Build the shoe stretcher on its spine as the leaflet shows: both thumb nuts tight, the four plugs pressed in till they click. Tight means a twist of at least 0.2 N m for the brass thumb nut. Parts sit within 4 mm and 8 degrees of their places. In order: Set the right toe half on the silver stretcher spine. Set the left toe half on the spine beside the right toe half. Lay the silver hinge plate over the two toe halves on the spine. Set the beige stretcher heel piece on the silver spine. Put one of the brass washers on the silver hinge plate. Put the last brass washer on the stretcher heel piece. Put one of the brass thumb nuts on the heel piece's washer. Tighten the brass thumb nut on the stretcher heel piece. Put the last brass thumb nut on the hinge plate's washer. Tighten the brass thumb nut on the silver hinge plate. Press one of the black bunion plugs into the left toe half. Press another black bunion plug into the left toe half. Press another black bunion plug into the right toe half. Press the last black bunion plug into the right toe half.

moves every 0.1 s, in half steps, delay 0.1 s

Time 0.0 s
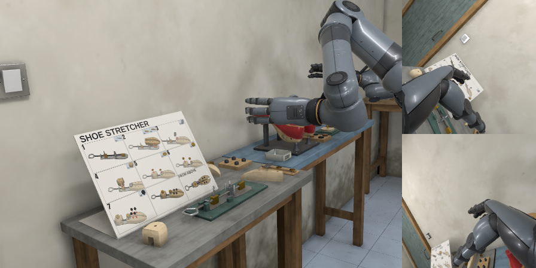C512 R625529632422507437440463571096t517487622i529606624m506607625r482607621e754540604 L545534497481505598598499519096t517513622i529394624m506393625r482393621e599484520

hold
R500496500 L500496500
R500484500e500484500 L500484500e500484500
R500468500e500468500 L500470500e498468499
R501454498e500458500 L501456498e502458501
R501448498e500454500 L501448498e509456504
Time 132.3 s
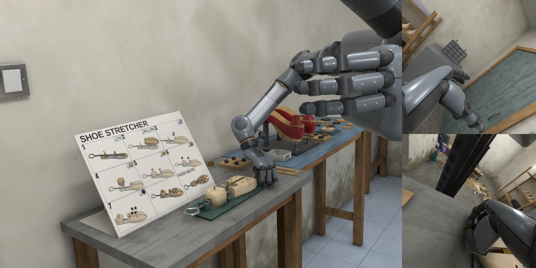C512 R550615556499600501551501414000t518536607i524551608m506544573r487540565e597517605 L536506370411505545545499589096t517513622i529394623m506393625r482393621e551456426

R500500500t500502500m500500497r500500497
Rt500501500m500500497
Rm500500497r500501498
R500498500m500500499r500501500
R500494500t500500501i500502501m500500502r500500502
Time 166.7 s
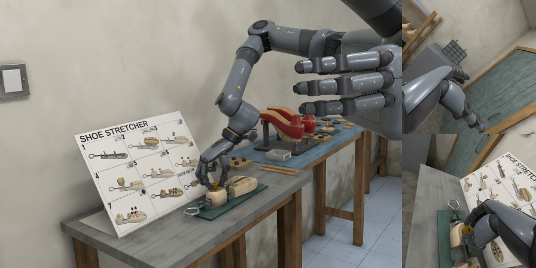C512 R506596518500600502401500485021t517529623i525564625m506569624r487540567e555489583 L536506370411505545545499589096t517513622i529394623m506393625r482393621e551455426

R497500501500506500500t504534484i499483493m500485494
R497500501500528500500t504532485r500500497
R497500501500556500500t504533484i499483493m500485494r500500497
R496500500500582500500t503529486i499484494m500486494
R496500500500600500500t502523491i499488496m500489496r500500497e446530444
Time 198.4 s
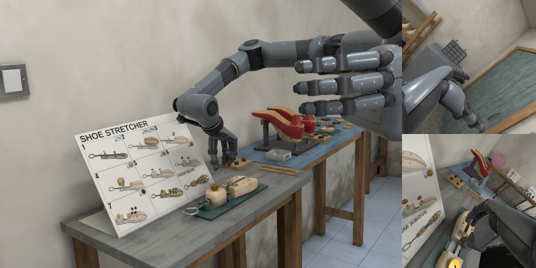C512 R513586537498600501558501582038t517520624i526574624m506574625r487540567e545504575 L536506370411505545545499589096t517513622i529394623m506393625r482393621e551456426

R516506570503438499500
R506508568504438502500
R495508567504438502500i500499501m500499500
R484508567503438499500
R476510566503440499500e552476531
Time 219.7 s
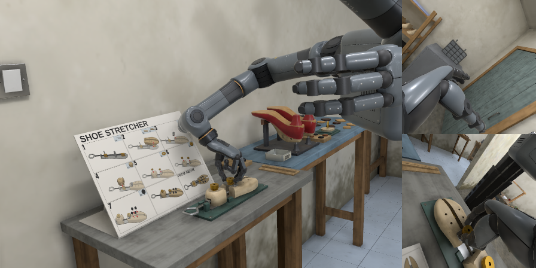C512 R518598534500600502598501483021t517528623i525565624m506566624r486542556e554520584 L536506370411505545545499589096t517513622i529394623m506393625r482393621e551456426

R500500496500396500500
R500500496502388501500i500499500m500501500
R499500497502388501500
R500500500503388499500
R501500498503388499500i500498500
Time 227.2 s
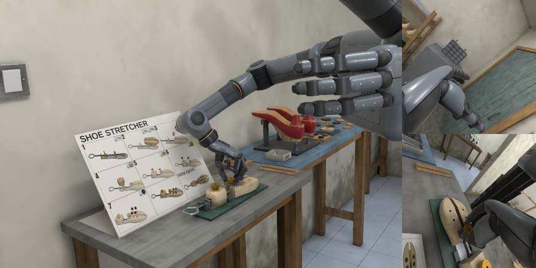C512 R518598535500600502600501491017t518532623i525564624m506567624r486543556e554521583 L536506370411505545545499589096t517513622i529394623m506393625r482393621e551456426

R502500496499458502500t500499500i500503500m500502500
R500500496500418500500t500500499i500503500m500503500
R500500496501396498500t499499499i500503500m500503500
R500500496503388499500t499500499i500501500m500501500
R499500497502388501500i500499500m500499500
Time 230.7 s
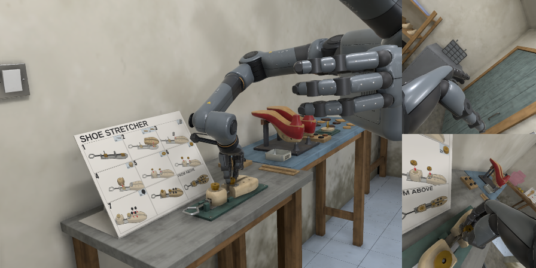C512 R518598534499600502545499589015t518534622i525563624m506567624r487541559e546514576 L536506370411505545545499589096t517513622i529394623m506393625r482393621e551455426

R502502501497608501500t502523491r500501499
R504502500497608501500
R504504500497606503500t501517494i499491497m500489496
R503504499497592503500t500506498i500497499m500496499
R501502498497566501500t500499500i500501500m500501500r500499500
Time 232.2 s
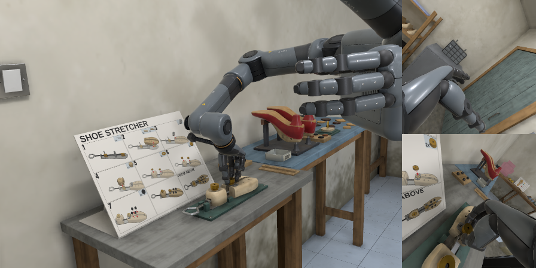C512 R518598533499600501541499591024t517528622i526570624m506569624r487541557e545512576 L536506370411505545545499589096t517513622i529394623m506393625r482393621e551456426

R501498498503390499500
R502498496503390499500i500499500e522456525
R503500499503390499500
R503500499500392500500t499502500r500500506
R503500499501392498500t499504501i500497501
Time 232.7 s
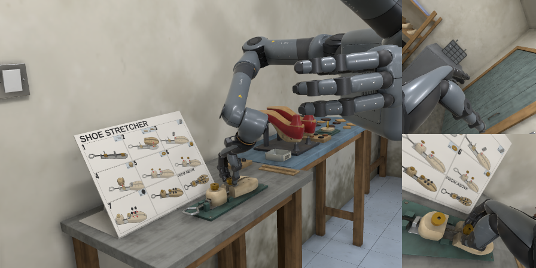C512 R518598533500600502441498581027t517526623i525568624m506570625r487540561e551501582 L536506370411505545545499589096t517513622i529394623m506393625r482393621e551456426

R504498502501394498500t499504500
R503498503500410500500t500504500i500496500e570464541
R503498503500436500500t500501500i500499500
R500500500498490499500t502515496i499492498m500492498r500500499
R498500499497544501500t503529488i499485495m500485494r500500497
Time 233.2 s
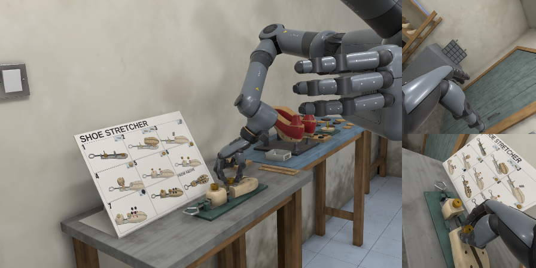C512 R519598533499600502400499507021t517530624i525565625m506569625r487540567e567492593 L536506370411505545545499589096t517513622i529394623m506393625r482393621e551456426

R496502498497580501500t504533485i499483493m500483493
R496500498499602502500i499483494r500500497
R496500500499610502500t505532485m500483493r500500497e426540444
R497500501499612502500t505530486r500500497
R497500501500612500500t505528488i499485495m500484494r500500497
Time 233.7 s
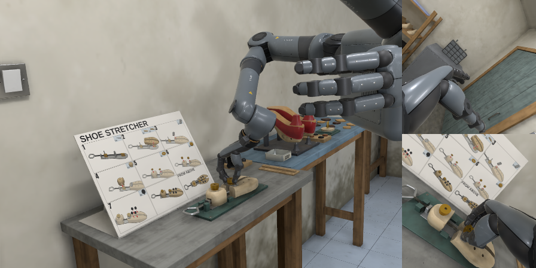C512 R518598533499600501429499571015t516533623i525563624m506567624r487540563e553499584 L536506370411505545545499589096t517513622i529394623m506393625r482393621e551456426

R500500500498612499500t504526489i499486495m500485494r500500497
R502500501497610501500t503523491i499487496m500486495 L502498501
R502500501497608501500t503521492i499488496m500487495r500501497
R503500499498608499500t503520492i499489496
R504500500497610501500t502519493m500488496
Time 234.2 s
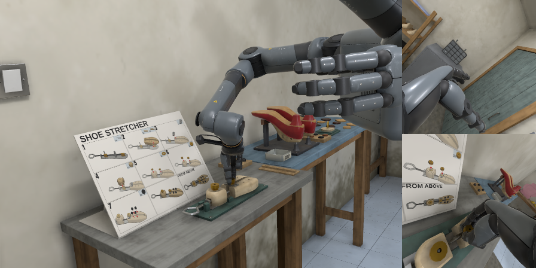C512 R517598534499600502526499597016t517533623i525564625m506568624r487541558e546511576 L536506370411505545545499589096t517513622i529394623m506393625r482393621e551455426

R504502500497610501500m500489496r500501499e509526508
R502502501497610501500t502521492i499488496m500488496r500502499
R502502501497608501500t502523491i499488496m500487495
R503502499497606501500t502518494i499490497m500490497
R503502497497592501500t500506498i500497499m500497499r500499500
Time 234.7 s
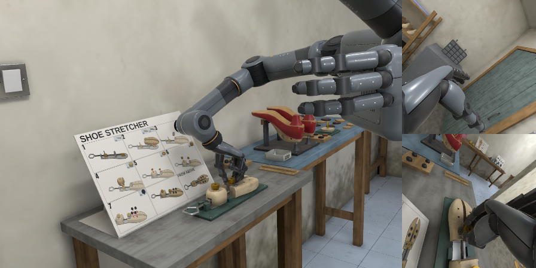C512 R518598535500600502596500527016t517533623i525563624m506567624r486543556e549518579 L536506370411505545545499589096t517513622i529394623m506393625r482393621e551456426

R503502497497570503500t500499500i500501500m500501500
R502500496499538502500t500499500m500502500
R500500496499514502500t500499500i500502500m500502500
Rt500500499i500503500m500503500
Rt499499499i500504500m500503500
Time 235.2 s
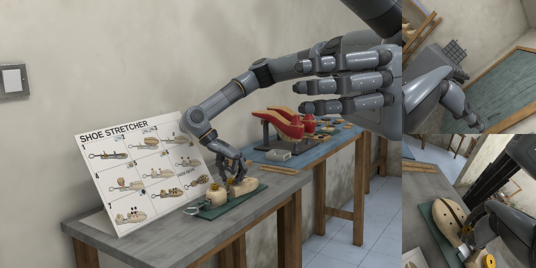C512 R519598534500600502596501474022t518528624i525565624m506569624r487542556e555520585 L536506370411505545545499589096t517513622i529394623m506393625r482393621e551456426

Rm500501500
R500500500500498500500m500498500
Ri500499500
Rt500501500i500499500
hold
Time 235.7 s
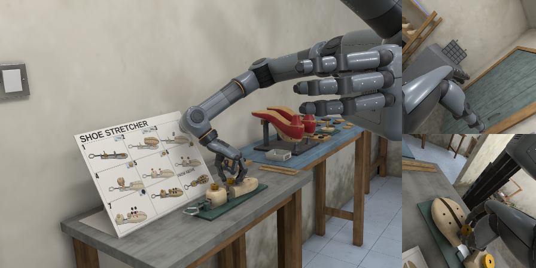C512 R518598534499600502597501474026t517527623i526569624m506569624r487542556e555520585 L536506370411505545545499589096t517513622i529394623m506393625r482393621e552456426

hold
R501500503t500501500
hold
hold
Rt500501500
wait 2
R500502500500476500500
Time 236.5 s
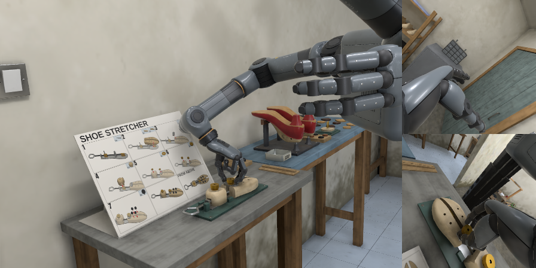C512 R518598534499600502597501474024t517528623i525568624m506569624r487542556e556520585 L536506370411505545545499589096t517513622i529394623m506393625r482393621e551456426

R500502500500446500500t501502500
R499500497501424498500
R500500496503408499500
R501498494503400499500
R500498496503398499500t499501499
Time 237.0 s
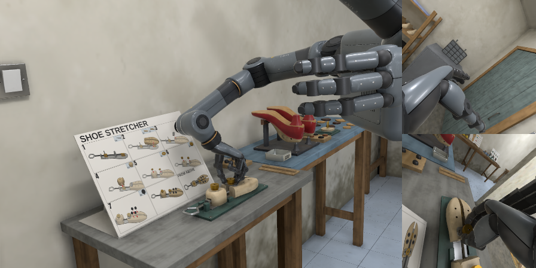C512 R518599534499600501593500536023t518528623i525568624m506569624r487542556e550519580 L536506370411505545545499589096t517513622i529394623m506393625r482393621e551456426

R501500498503400499500t499500500
R501500498503400499500t499499500e486466487
R501500498503398499500
R502498496503400499500
R502498496503400499500
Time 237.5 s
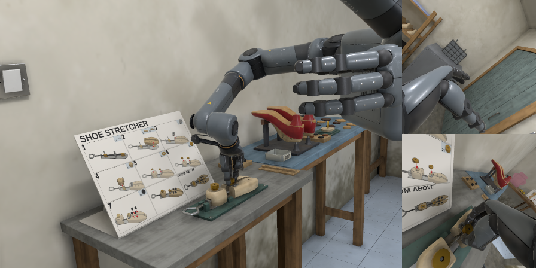C512 R518599534500600501524499597024t517528623i525568624m506569624r487542556e545512576 L536506370411505545545499589096t517513622i529394623m506393625r482393621e551455426

R501500498500404500500i500498500m500501500r500498511
R503500499500418500500t500503500i499492500
R503500499503438499500t500503501i500501500r500499509
R503500499503466499500i500502500
R501500498500488500500t500503500
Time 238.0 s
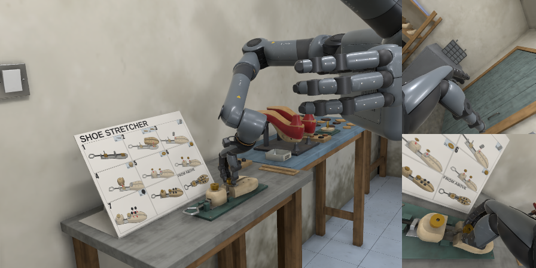C512 R518598533499600502451498587022t517530623i525567625m506570624r487540567e549503581 L536506370411505545545499589096t517513622i529394623m506393625r482393621e551456426

Rt500505500
Rt500507498i500496499m500497499
Rt502518493i499490497m500491497r500500497
R499500502500502500500t503527488i499485496m500486495
Rt503527488m500486495r500500497
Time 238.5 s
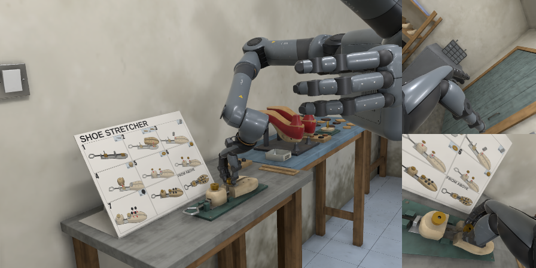C512 R518599533499600502449498586017t517534623i525566624m506569624r487540565e550503581 L536506370411505545545499589096t517513622i529394623m506393625r482393621e551456426

Rt504528488i499487496m500485495r500500497
Rt503519493i499491498m500490497r500500498
Rt501507498i500497499m500497499r500500501
Rt500499500i500501500m500501500
Rt500499500i500502500m500502500
Rt500499500i500502500m500502500
Rt500499500i500502500m500502500
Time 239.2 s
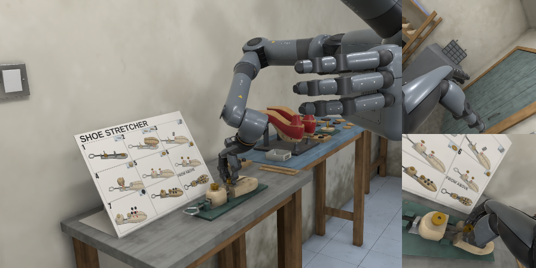C512 R518598533499600502450498586021t516532623i525567624m506571624r487540564e550503581 L536506370411505545545499589096t517513622i529394623m506393625r482393621e551456426

hold
Rm500500499
Ri500499500m500498500
Rm500497500
Rm500497501
R501500503m500498500
R501500507t500501500i500499500m500501500r500500503
Rt500499500i499493500
Rt501505499i500497500m500497500r500500502
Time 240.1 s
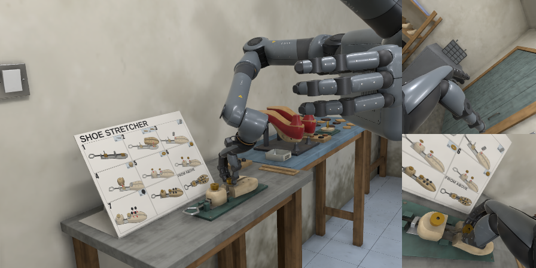C512 R518598534499600502450498586022t517530624i525567624m506570624r487540566e550503582 L536506370411505545545499589096t517513622i529394623m506393625r482393621e551456426

Rt502520493i499493498m500489497r500500498
Rt504533486i499488495m500484494r500500497
Rt505536483i499484494m500484493r500500497
Rt505536482i499483494m500484493r500500497
Rt504529487i499486495m500487495r500500497
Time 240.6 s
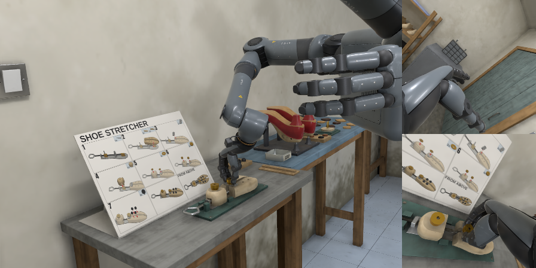C512 R519599534499600502450498586016t517533623i525565624m506566624r487540564e550503582 L536506370411505545545499589096t517513622i529394623m506393625r482393621e551456426

Rt504528488r500500497
Rt504531486i499485495m500486494r500500497
Rt504531486r500500497
R499498502500504500500t504528488i499487496m500487495
R499498502500520500500t505532485i499485495m500486494r500501498
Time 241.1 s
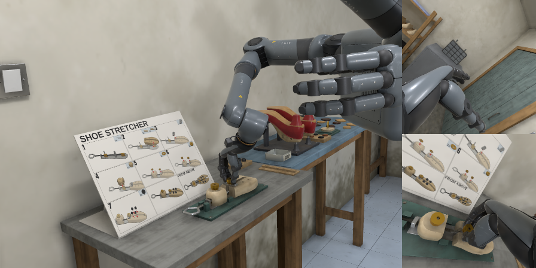C512 R518599534499600502450498587016t516533623i525565624m506566624r487540559e550503582 L536506370411505545545499589096t517513622i529394623m506393625r482393621e551456426

R499498502499542502500t505535483i499483494m500484493r500501498
R497498501497564501500
R497498501498574499500t506531486i499485495m500485494r500501499
R499498502500568500500t507535483i499483494m500483493
R502498501499558502500t508535483r500502499
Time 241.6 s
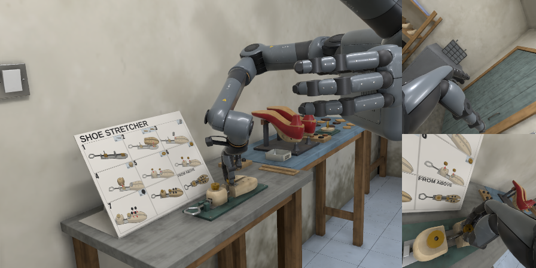C512 R518599534500600502498498600016t515533623i525565624m506567624r487542557e547508578 L536506370411505545545499589096t517513622i529394623m506393625r482393621e551456426

R502498501499550502500t507532485i499485495m500485494
R502498501500544500500t507529487i499487495m500486494
R501498503498544499500t506524490i499489496m500489495
R501498503497544501500
R501498503499544502500
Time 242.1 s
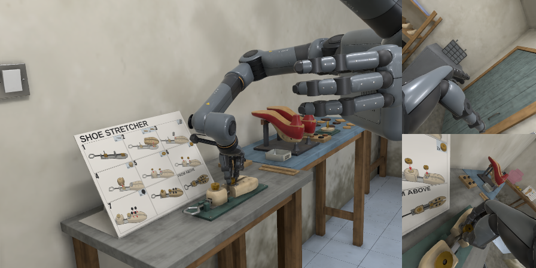C512 R518599534500600501543499590016t515533623i525565624m506566624r486543556e546513576 L536506370411505545545499589096t517513622i529394623m506393625r482393621e551456426

R501498503500544500500t506528488i499487496m500487495
R501498503500546500500t506527489i499488496m500488495
R502498501500546500500t507530487i499486496m500486495
R502498501499544502500t508533484i499484494m500484493
R501498503497544501500t508535483i499483494
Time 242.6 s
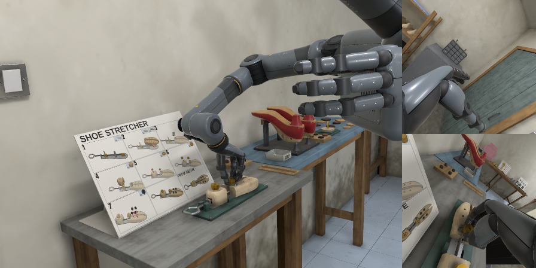C512 R518599535500600502576499565016t515533623i525565624m506567624r486543556e547517577 L536506370411505545545499589096t517513622i529394623m506393625r482393621e551456426

R501498503497544501500
R502498501500544500500
R502498501500546500500e509500510
R504498502499546502500
R502498501499544502500
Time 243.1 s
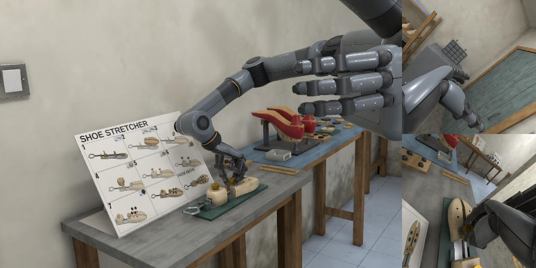C512 R518599535500600502596500528016t514533622i525564624m506567623r486543556e549519579 L536506370411505545545499589096t517513622i529394623m506393625r482393621e551456426

R502498501497544501500t511535482m500483493
R502498501497546501500
R502498501500544500500
R502498501500532500500
R500498500499522502500
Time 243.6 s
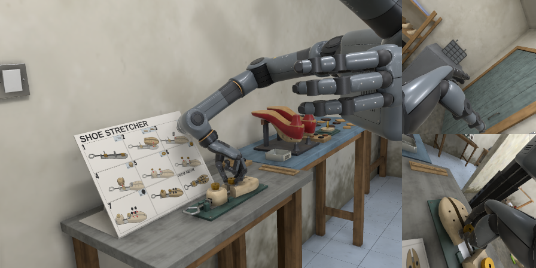C512 R518599536500600502599500488016t514533622i525564624m506567624r486543556e553520584 L536506370411505545545499589096t517513622i529394623m506393625r482393621e551456426

R503498499499516502500
R503498499500516500500
R500500500500498500500t513535482
hold
hold
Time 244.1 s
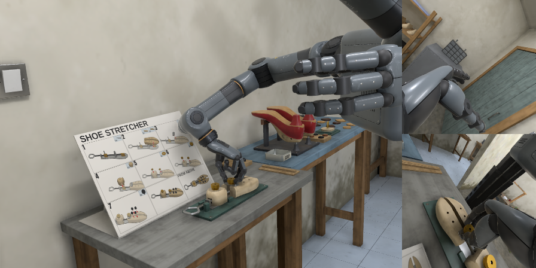C512 R518599536500600502598501482016t514533622i525564624m506567624r486543556e555520585 L536506370411505545545499589096t517513622i529394623m506393625r482393621e551456426

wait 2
Rt509526489i499488496m500487495
Rt503508498i500497499m500496499
Rt500499500i500501500m500501500
Rt500499500i500501500m500501500
Rt500499500i500502500m500502500
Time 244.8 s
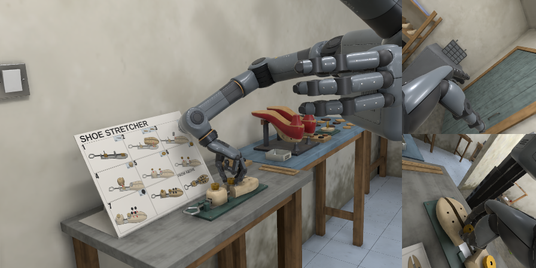C512 R518599536499600502598501482019t514531623i525565624m506568624r486543556e555520585 L536506370411505545545499589096t517513622i529394623m506393625r482393621e551456426

Rt501499500i500502500m500502500
Rt501492500i501507500m500506500r500499502
Rt502488500i501510500m500508500r500499505
Rt502490500m500505500
Rt502495500i500503500m500501500r500499505
Ri500498501m500498501r500499505
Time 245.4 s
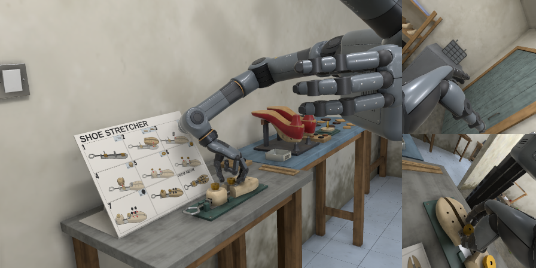C512 R518599536499600502598501481039t516520623i526576624m506576624r487542560e555520585 L536506370411505545545499589096t517513622i529394623m506393625r482393621e551456426

R500498500
R500494500m500499500r500499504
R500482500500498500500
R500468500500496500500
R500462500502488501500
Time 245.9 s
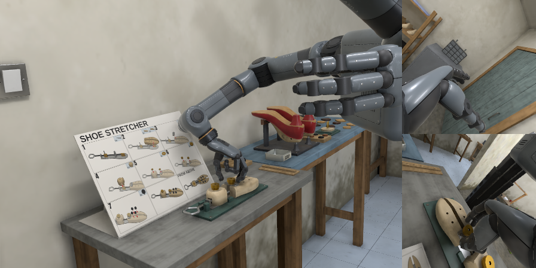C512 R518597536499600502598501482038t517519623i526574625m506574624r487541566e555519585 L536506370411505545545499589096t517513622i529394623m506393625r482393621e551456426

R503464499501482503500
R502474501501480503500
R501482507502480501500
R503488519504470502500
R505490533503458503500
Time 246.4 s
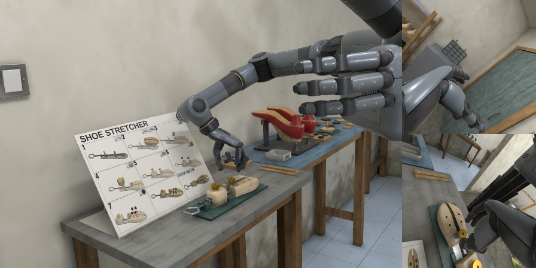C512 R518589536497600502600503497038t517519623i526574625m506574624r487541567e555515586 L536506370411505545545499589096t517513622i529394623m506393625r482393621e551456426

R510492548505448504500
R511494559507440505500
R514500565509436504500
R513502566509436504500
R512502568509436504500
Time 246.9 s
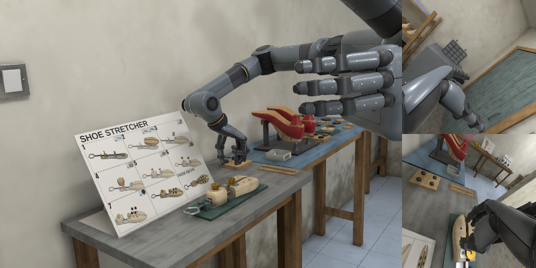C512 R521587550492600504589505546038t517519623i526574625m506574624r487541567e559509590 L536506370411505545545499589096t517513622i529394623m506393625r482393621e551456426

R512502568512436503500
R512502568511436500500
R514504569510436498500
R514506569510438498500
R512508568510438498500
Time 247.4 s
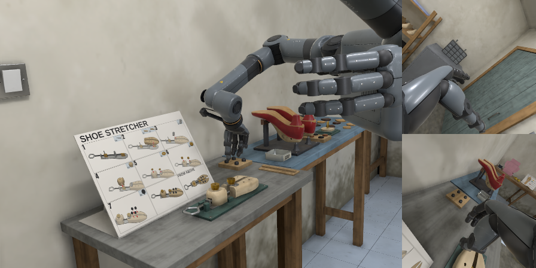C512 R524588569487599506545501589038t517519623i526574625m506574624r487541567e572500597 L536506370411505545545499589096t517513622i529394623m506393625r482393621e551456426

R512508568509436495500
R512508568507436494500
R511510570506436492500
R511510570504436491500
R511510570503436493500
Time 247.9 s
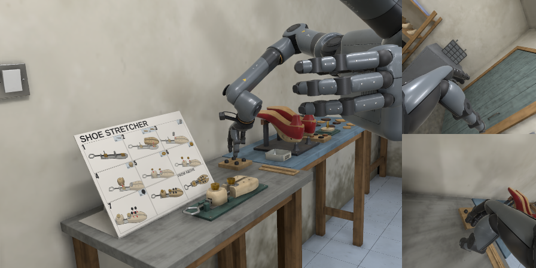C512 R527590587490599505486494599038t517519623i526574625m506574624r487541567e592492602 L536506370411505545545499589096t517513622i529394623m506393625r482393621e551456426

R510512568501438492500
R509514565501438492500
R507516560499438493500
R507522549499442493500
R506524537498450495500
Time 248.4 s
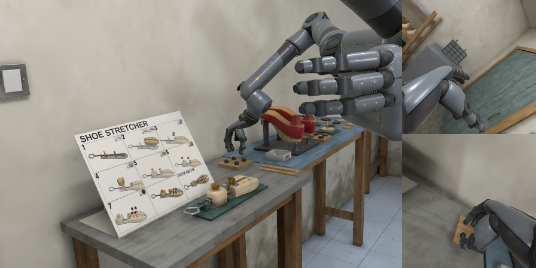C512 R530594605497600502432496573038t517519623i526574625m506574624r487541567e608484601 L536506370411505545545499589096t517513622i529394623m506393625r482393621e551456426

R501522522497464497500
R500516511498476499500
R498508504
hold
R500500500500500500500
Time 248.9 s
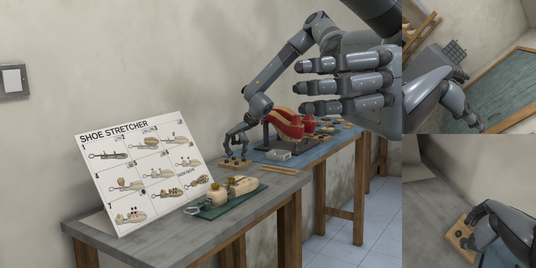C512 R531599610500600500413500549038t517519623i526574625m506574624r487541567e609483601 L536506370411505545545499589096t517513622i529394623m506393625r482393621e551456426

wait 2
Ri500501500
Rt500496501i501506501m500495498
Rt500486502i502516502m500483487
Rt500476501i502522501m500471468
Rt500473498i502523498m500476458
Rt500481497i501517497m500487465
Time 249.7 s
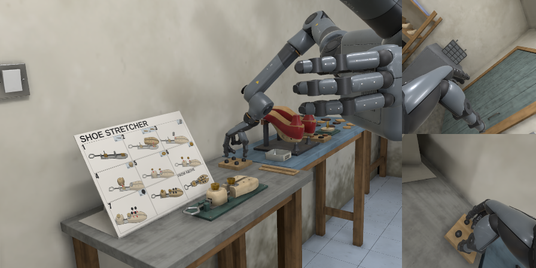C512 R531599610500600500413500549050t517506625i527589627m506557611r487541567e608484601 L536506370411505545545499589096t517513622i529394623m506393625r482393621e551456426

hold
Rm500500493
Rm500500498
Rt500502501i499496501
R500504500t500504501i499495501
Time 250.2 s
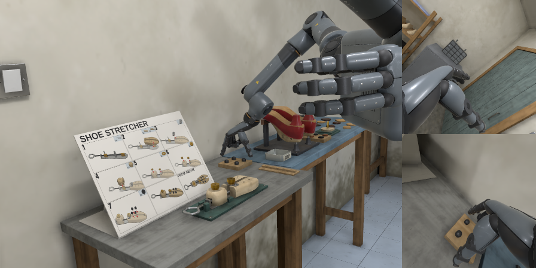C512 R531599610500600500413500549070t517488622i529604624m506544575r487541567e608484601 L536506370411505545545499589096t517513622i529394623m506393625r482393621e551456426

R500508500t500507501i499493500
R500510500t500511501i499492499
R500508500503500499500t500503501i500501500
R500508500t500507503i500498501m500500498r500500499
R499510497t500499500i500498499m500500499r500499500
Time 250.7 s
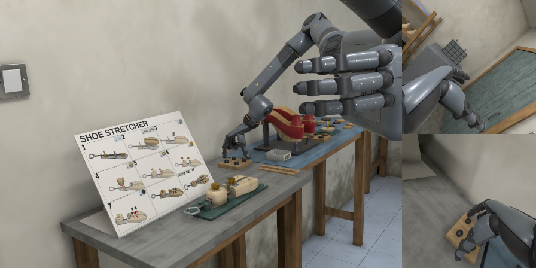C512 R531601610500600501413500549057t517496624i528596626m506544575r487541567e607485601 L536506370411505545545499589096t517513622i529394623m506393625r482393621e551456426

R499512497t500505499i499493498
R500512500t500504499i500497498m500500501r500500501
R500514500503500499500t500506496i500496493
R500520500t500509490i499491486
R499532497t500511485i499489485
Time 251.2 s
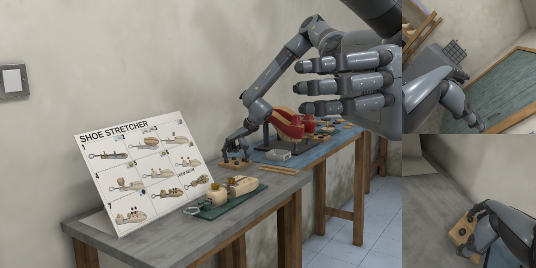C512 R531605610501600502413499549044t517504623i527586622m506544575r487540567e605486602 L536506370411505545545499589096t517513622i529394623m506393625r482393621e551456426

R500536500t500511486i499490489
R500524500t500510492i499490496
Rt500510497i499490499
Rt500509500i499495500
Rt500503500i499495500
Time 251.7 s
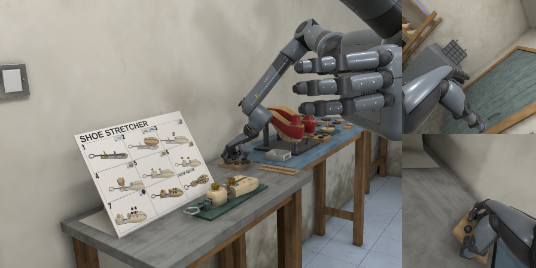C512 R531611610501600502413499549019t517521608i526569609m506544575r487540567e601490603 L536506370411505545545499589096t517513622i529394623m506393625r482393621e551456426

Ri499495500
Rt500500499
Rt500502500i499495500
Rt500504500i499495500
Rt500504500i499495500
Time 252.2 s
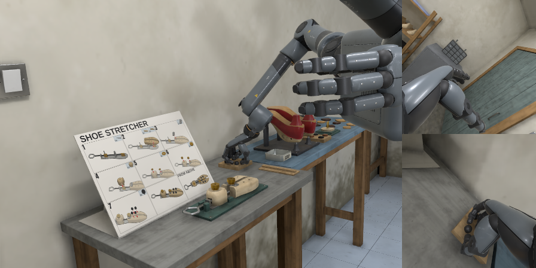C512 R531611610501600502413499549013t517524608i525563609m506544575r487540567e601490603 L536506370411505545545499589096t517513622i529394623m506393625r482393621e551456426

Rt500505500i499495500
Rt500504500i499495500
Rt500504500i500500499
Rt501502499i500497498m500500499r500500499
Rt501505497i500494496m500500497r500500497
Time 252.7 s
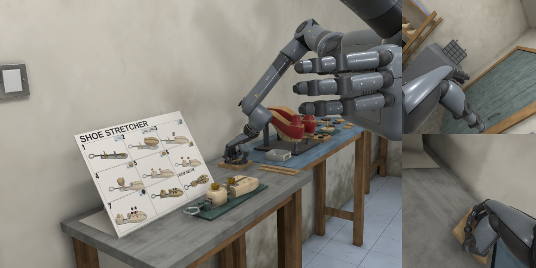C512 R531611610501600502413499549006t517529608i525559609m506544575r487540567e601490603 L536506370411505545545499589096t517513622i529394623m506393625r482393621e551456426

Rt501507496i499490495
Rm500500497r500500497
Rt501508497i499489495m500500497r500500497
Rt501507498i499491496m500500497r500500497
Rt501504499i499493497m500500497r500500497
